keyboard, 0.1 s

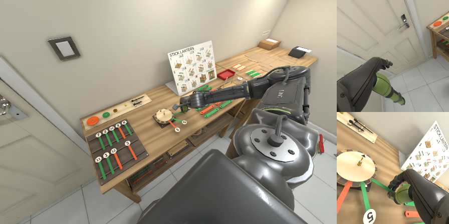R 98 568 523, 5 100 8, -30 -7 95, 5, tips 15 36 124, 23 56 125, 7 56 125, -10 42 56, -22 42 51. L -570 261 -174, 0 100 0, 66 0 -75, 96, tips 15 12 123, 21 -106 124, 4 -106 125, -13 -107 122, -28 -104 102. Base. Head -41 48. Camera 606, 0 74 67, 100 0 0

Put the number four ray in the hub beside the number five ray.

R> f2 x5
